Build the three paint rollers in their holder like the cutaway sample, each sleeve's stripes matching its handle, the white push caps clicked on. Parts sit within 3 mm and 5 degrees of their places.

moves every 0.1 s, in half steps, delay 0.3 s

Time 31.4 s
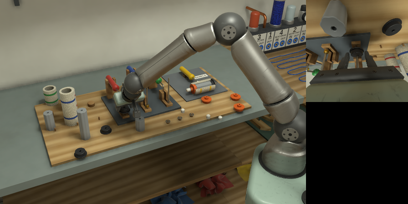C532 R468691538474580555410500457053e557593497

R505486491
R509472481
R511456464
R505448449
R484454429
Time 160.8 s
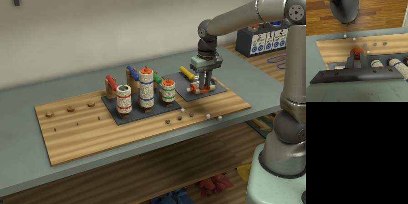C532 R546668541500600499410500457017e604573482

R403458481
R401460483
R401464483
R399466485
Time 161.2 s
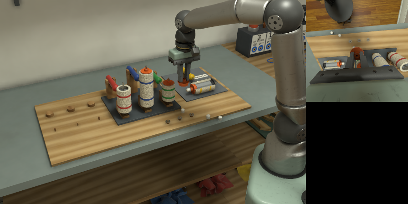C532 R525658537500600500410500457017e588576475

R399470487
R397474488
R396480492
R393490498
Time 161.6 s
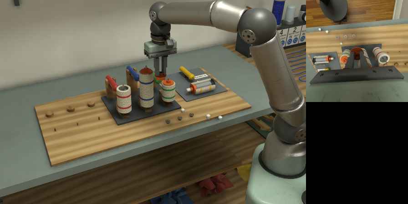C532 R502650534500600500410500457017e571582473

R402508507
R419528515
R444538520
R470538520
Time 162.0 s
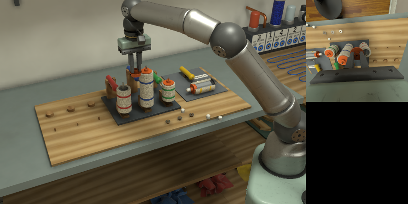C532 R479647533500600500410500457017e553594477

R490524513
R497510506
hold
hold
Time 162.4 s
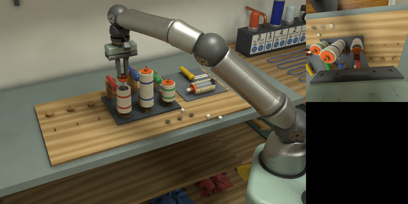C532 R469654537500600499410499457017e542604484

hold
R502502500e497502494
R502504500e497502492
R500506498
R500508500
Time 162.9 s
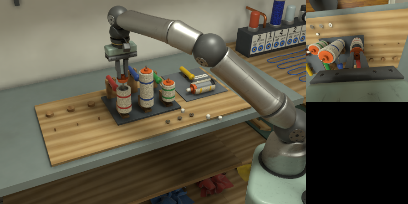C532 R469655537499600500410499457017e542605484

R500510500
R500510500
R500508500
hold
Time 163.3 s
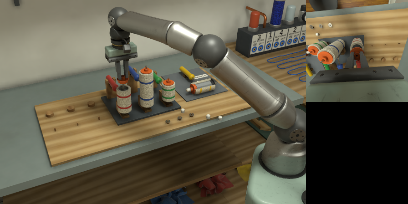C532 R469656537499600500410499457017e541605483

hold
R498516498
R496530499
R496538499
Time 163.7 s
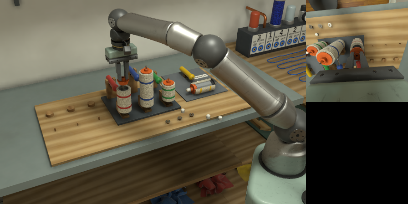C532 R469658537499600500410499457017e541605483

R498542500
R498540500
R498536500
R500534500
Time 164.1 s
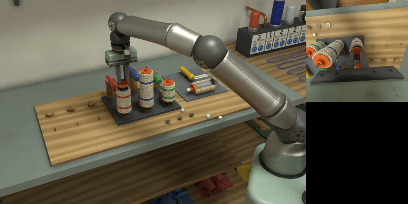C532 R469661537499600500410499457017e541605482

R500532500
R500526500
hold
hold
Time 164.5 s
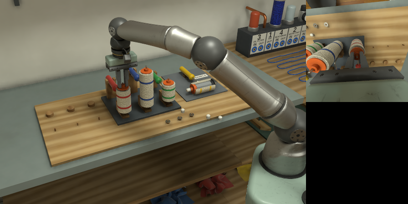C532 R469666537499600500410499457017e540606481

R498510500
R498502500
R500500500
R500500500500500500517
hold
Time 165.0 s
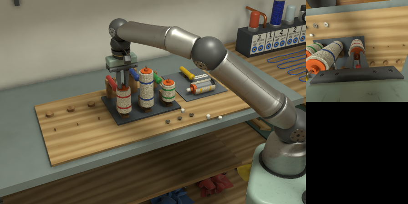C532 R469666537499600500410499457017e540606481

R500500500
hold
R500498500
R500484500
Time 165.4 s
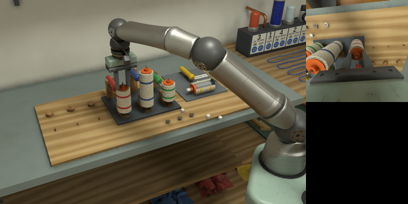C532 R468666537499600500410499457034e540606481

R502468500
R507462491
R516468482
R541488472
R566514467e550450449
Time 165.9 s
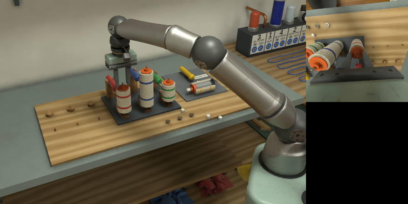C532 R469662537499600500410499457034e541605482

R580534467e558450448
R585550472e559454460
R586558480e557460472
R585562485e550466481
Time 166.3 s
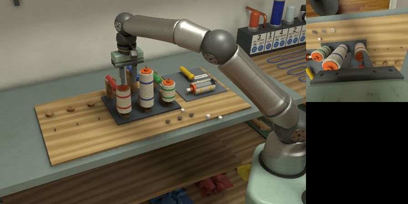C532 R477660531499600500410499457034e548597475

R581568489
R576572496
R565578505
R554576515
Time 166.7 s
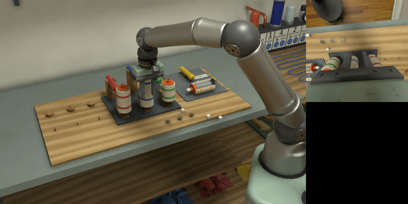C532 R496672526499600500410499457034e561588468

R535560518500502498500
R516540516
R505520507
hold
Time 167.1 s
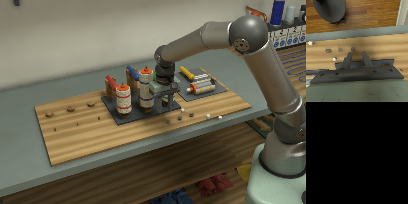C532 R510689526499600500410499457034e564586469

hold
hold
R498510502
R498520502
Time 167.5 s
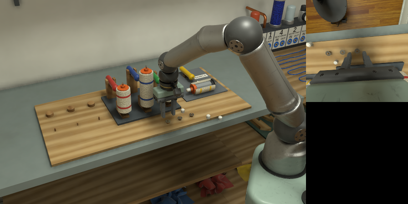C532 R513694528500600500409500458034e562587470

R500528500502498500500
R500528500
R500524500
R500516500
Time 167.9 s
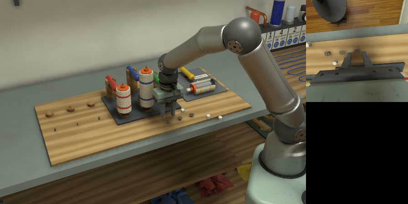C532 R512697529500600500409500458034e561588470

R500508500
hold
hold
R500500500500500500479
